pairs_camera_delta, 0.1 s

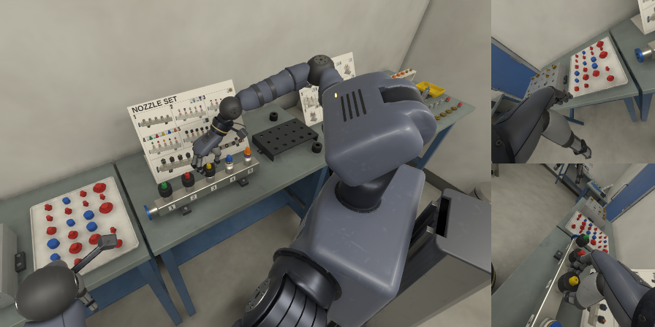R -127 15 892, 0 72 70, -85 37 -38, 33, tips 14 22 124, 24 70 126, 7 70 125, -10 41 57, -22 41 52. L -366 276 562, -1 71 70, 83 40 -40, 96, tips 15 12 123, 21 -106 124, 4 -106 125, -13 -107 122, -28 -104 102. Base. Camera 761, 1 -71 -70

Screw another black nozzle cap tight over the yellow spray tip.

R: position x=+1 y=+0 z=+0 rotation rx=-0.1 ry=+11.1 rz=+10.8 grip=-15 thumb thumb_x=+3 thumb_y=+21 thumb_z=-5 index index_x=-2 index_y=-12 index_z=-3 middle middle_x=+0 middle_y=-12 middle_z=-4 ring ring_x=-1 ring_y=+1 ring_z=-1 little little_x=+0 little_y=+0 little_z=+0 | L: position x=+0 y=+0 z=+0 | base forward=+0 left=+0 turn_left=+0.0
